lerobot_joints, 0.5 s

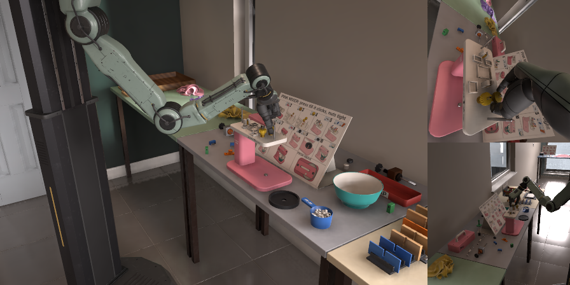R joints -27 32 89 36 -99 -76, 573 386 1021, 25 9 -96, -36 93 0, 18, tips 19 31 149, 20 82 150, 9 54 75, -13 52 67. Torso joints 714. Base. Camera 1115 -917 1549, -48 79 -39, 86 51 -3
{"j1.pos": -27.2, "j2.pos": 31.8, "j3.pos": 89.3, "j4.pos": 35.6, "j5.pos": -99.1, "j6.pos": -75.9, "grip.pos": 15, "thumb_x.pos": 19.2, "thumb_y.pos": 30.9, "thumb_z.pos": 148.6, "index_x.pos": 20.0, "index_y.pos": 81.7, "index_z.pos": 149.8, "middle_x.pos": 8.6, "middle_y.pos": 53.9, "middle_z.pos": 75.5, "ring_x.pos": -13.4, "ring_y.pos": 52.0, "ring_z.pos": 67.4, "t1.pos": 714.5, "forward.pos": 0.0, "left.pos": 0.0, "turn_left.pos": 0.0}

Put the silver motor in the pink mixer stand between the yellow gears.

{"j1.pos": -27.1, "j2.pos": 31.8, "j3.pos": 89.3, "j4.pos": 35.6, "j5.pos": -99.2, "j6.pos": -76.1, "grip.pos": 18, "thumb_x.pos": 19.2, "thumb_y.pos": 29.2, "thumb_z.pos": 148.6, "index_x.pos": 19.6, "index_y.pos": 82.9, "index_z.pos": 149.7, "middle_x.pos": 7.6, "middle_y.pos": 53.1, "middle_z.pos": 84.0, "ring_x.pos": -13.3, "ring_y.pos": 48.9, "ring_z.pos": 78.3, "t1.pos": 714.5, "forward.pos": 0.0, "left.pos": 0.0, "turn_left.pos": 0.0}
